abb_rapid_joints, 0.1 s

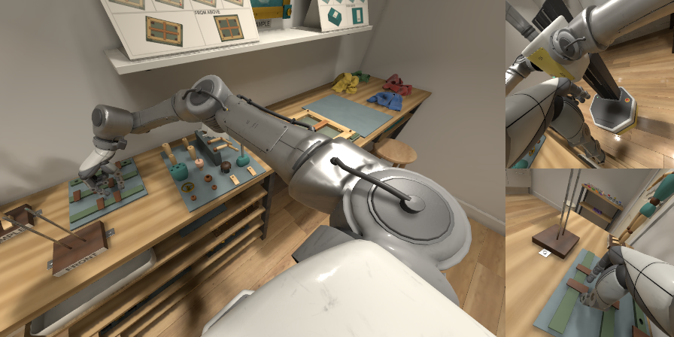R joints 93 20 -108 47 -22 56 111, 680 107 40, -14 0 -99, 0 100 0, 14, tips 15 29 134, 16 71 136, 7 47 80, -11 43 71. L joints 15 92 19 131 153 -105 -72, 306 362 218, 0 0 -100, 71 71 0, 104, tips 9 10 133, 25 -112 135, 6 -113 135, -11 -113 131. Torso joints 579. Base. Head -38 46. Camera 118 -47 499, 54 -43 -72, -62 -78 0
T_ROB_R: MoveAbsJ [92.5,20.2,-107.6,46.6,-21.5,55.9,110.8], vmax, fine, tool0;
T_ROB_R: g_MoveTo 13.6;
T_ROB_R: Set_thumb [15.1,29.4,134.4];
T_ROB_R: Set_index [16.0,71.2,135.9];
T_ROB_R: Set_middle [7.0,47.2,80.0];
T_ROB_R: Set_ring [-10.8,43.5,71.3];
T_ROB_L: MoveAbsJ [15.1,92.0,18.8,131.0,153.0,-104.6,-71.8], vmax, fine, tool0;
T_ROB_L: g_MoveTo 103.7;
T_ROB_L: Set_thumb [8.8,10.0,133.1];
T_ROB_L: Set_index [24.9,-112.4,134.9];
T_ROB_L: Set_middle [6.5,-112.6,135.3];
T_ROB_L: Set_ring [-11.3,-113.2,131.3];
Set_torso [579.4];
Set_base [0.0,0.0,0.0];
Set_head [-38.3,45.8];

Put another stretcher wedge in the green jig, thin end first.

T_ROB_R: MoveAbsJ [91.7,19.6,-107.7,45.4,-21.4,56.0,110.1], vmax, fine, tool0;
T_ROB_R: g_MoveTo 14.1;
T_ROB_R: Set_thumb [15.2,29.7,134.5];
T_ROB_R: Set_index [15.9,71.7,135.9];
T_ROB_R: Set_middle [7.0,47.2,79.9];
T_ROB_R: Set_ring [-11.3,43.5,70.9];
Set_base [0.0,0.2,0.0];
